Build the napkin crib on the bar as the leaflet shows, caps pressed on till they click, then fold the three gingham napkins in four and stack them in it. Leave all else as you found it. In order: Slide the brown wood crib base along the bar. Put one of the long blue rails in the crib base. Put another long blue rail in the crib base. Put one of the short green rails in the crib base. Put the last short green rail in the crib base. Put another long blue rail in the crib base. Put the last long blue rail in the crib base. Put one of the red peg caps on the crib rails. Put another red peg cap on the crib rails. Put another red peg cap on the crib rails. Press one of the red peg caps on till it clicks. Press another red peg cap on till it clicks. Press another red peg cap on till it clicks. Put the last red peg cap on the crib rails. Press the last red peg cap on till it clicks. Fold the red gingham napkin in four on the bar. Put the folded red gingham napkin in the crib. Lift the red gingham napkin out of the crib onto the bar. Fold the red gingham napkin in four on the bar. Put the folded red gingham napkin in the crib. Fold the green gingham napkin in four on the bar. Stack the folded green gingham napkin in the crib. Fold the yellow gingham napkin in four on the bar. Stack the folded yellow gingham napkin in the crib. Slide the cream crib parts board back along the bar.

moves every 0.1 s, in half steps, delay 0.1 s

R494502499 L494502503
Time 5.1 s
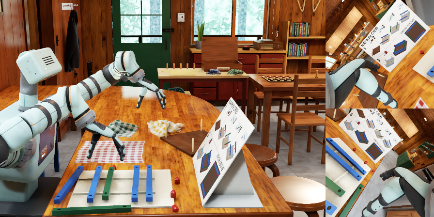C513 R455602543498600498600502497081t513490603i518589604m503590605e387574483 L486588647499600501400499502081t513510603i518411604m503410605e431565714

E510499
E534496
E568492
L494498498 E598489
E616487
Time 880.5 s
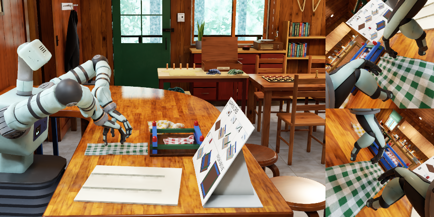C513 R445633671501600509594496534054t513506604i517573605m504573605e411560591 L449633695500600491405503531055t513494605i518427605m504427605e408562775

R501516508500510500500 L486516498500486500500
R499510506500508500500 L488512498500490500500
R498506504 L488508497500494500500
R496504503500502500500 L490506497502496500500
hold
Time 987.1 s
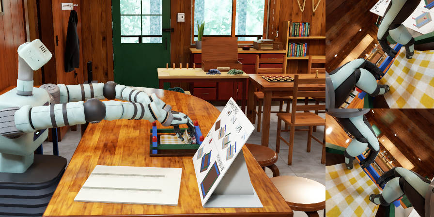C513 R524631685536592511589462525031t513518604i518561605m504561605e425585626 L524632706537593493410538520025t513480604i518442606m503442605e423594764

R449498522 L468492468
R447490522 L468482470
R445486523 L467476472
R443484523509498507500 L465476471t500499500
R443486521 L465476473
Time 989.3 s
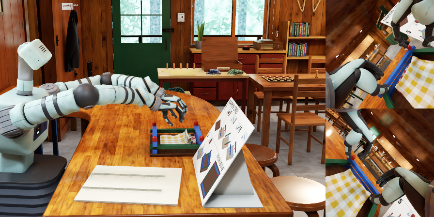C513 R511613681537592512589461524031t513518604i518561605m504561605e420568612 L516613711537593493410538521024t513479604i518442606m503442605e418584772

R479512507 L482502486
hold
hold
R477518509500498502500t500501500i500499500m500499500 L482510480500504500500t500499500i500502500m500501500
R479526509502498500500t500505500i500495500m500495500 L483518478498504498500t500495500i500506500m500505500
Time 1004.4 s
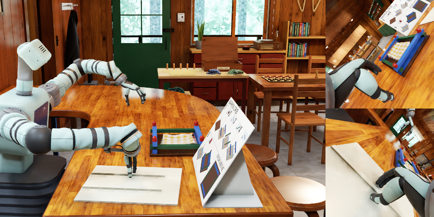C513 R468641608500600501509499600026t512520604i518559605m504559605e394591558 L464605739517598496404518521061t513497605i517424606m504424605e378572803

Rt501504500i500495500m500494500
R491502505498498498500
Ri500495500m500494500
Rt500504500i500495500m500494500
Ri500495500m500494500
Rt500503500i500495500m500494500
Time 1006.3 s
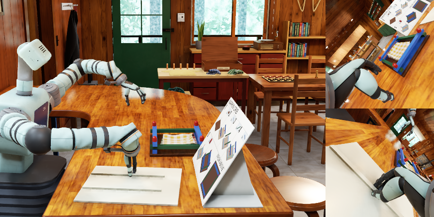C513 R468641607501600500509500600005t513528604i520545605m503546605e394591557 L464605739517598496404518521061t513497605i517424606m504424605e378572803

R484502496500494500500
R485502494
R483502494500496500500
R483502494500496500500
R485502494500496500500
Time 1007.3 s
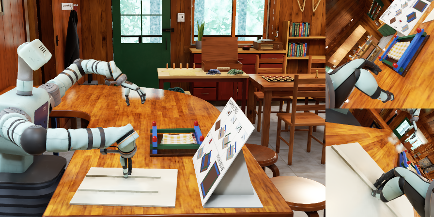C513 R464641604500600500503500600004t513528604i520545605m503546605e391591555 L464606740517598496404518521061t513497605i517424606m504424605e378572803

R485502492502496500500
R485502492502496500500m501493496
R485502492500496500500
R487502494500496500500
R487502492500496500500
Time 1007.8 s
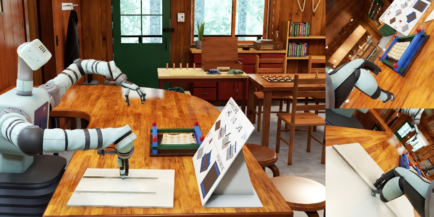C513 R462641602500600500500500600004t513528604i520546605m503545605e389591554 L464606739517598496404518521061t513497605i517424606m504424605e378572803

R487502492
R489502493500498500500
R491502495
R490502497500498498500
hold
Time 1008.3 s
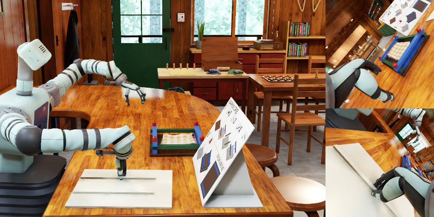C513 R460641601500600500497500600004t513528604i520546605m503545605e388591554 L464605739517598496404518521061t513497605i517424606m504424605e378572803

R494502499500500500500
hold
R496502499
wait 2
R496500499t501510497i498493497m501496498
Rt500501500i500499500m500499500
R496498499t500499500i500501500m500501500
Rt500499500i501502500m499502500
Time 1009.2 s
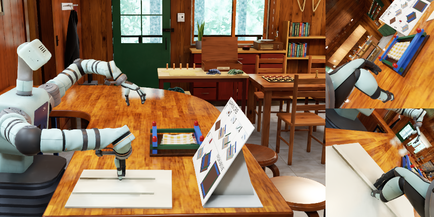C513 R460641600500600500497500600007t514527605i520546605m503546605e388591553 L464605739517598496404518521061t513497605i517424606m504424605e378572803

R496498499t500499500i500502500m500502500
Rt500498500i500503500m500503500
Rt499492500i500510500m500510500
R494500501t499493500i499509500m500510500
Rt499497500i498507500
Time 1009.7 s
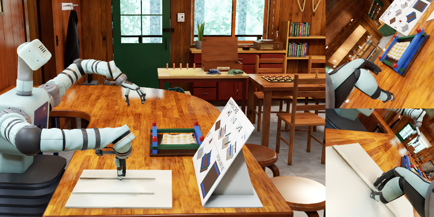C513 R460640600500600500497500600018t513522605i520553605m503553605e388590553 L464605739517598496404518521061t513497605i517424606m504424605e378572803

hold
Rt500501500
hold
R494502501
hold
R494502501
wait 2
R496488499t500498500i499503500m501502500
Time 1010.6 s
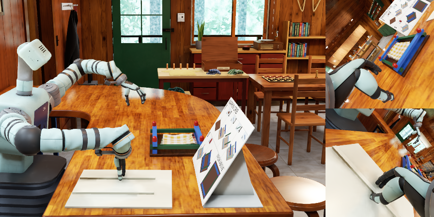C513 R459641601500600500497500600025t513520605i518558605m503558605e388590553 L464605739517598496404518521061t513497605i517424606m504424605e378572803

R496474499t500492500i499508500m501508500
R496460501t500487500i500513500m500513500
R494454501t500483500i500516500m500516500
R494452501502506498500t500484500i500516500m500516500
R494456501504512499500i500510500
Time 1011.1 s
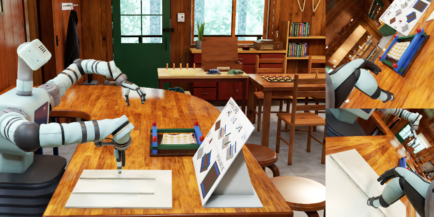C513 R459631601500600500497500600054t513506605i518573606m503573605e387587554 L464605739517598496404518521061t513497605i517424606m504424605e378572803

R494466501504514499500
R492474503504516499500
R492476503504518499500
R492476503504518499500
R491478505506518499500
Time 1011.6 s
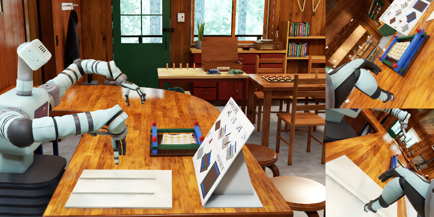C513 R458622602502600503512497599070t512498605i518580606m504581605e383584552 L464605739517598496404518521061t513497605i517424606m504424605e378572803

R492476503506518499500
R492476503504516499500
R492478503504516499500
R492478503504518499500
R492476503506518499500e532502514
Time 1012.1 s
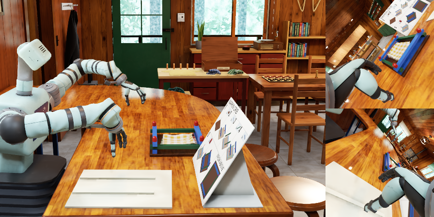C513 R457616603503600507528493596070t512498605i518580606m504581605e378581550 L464605739517598496404518521061t513497605i517424606m504424605e378572803

R492476503506518499500e534500514
R492476503504518499500
R492476503504516497500
R492478503504516497500 L496500501
R492480503504516499500
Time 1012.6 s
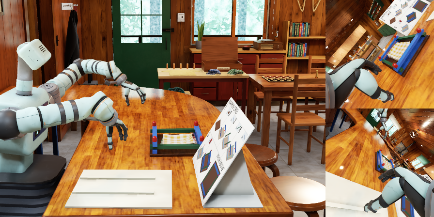C513 R456609604506599510544488589070t512498605i518580606m504581605e373577549 L464605739517598496404518521061t513497605i517424606m504424605e378571803

R492482503504512499500
R494486501502508498500
R494492501502506500500
hold
hold
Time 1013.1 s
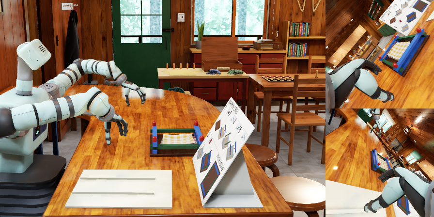C513 R456606605507599512552486584070t512498605i518580606m504581605e370576549 L464606739517598496404518521061t513497605i517424606m504424605e378572803

R496500498
hold
hold
hold
hold
hold
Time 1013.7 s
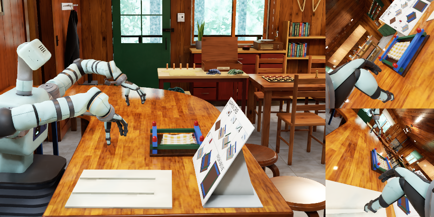C513 R456606605507599512552486584070t512498605i518580606m504581605e370576549 L464605739517598496404518521061t513497605i517424606m504424605e378572803

hold
hold
hold
hold
hold
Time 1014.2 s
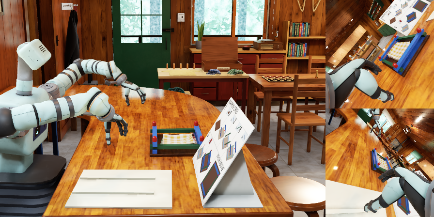C513 R456606605507599512552486585070t512498605i518580606m504581605e370576549 L464606739517598496404518521061t513497605i517424606m504424605e378572803

done
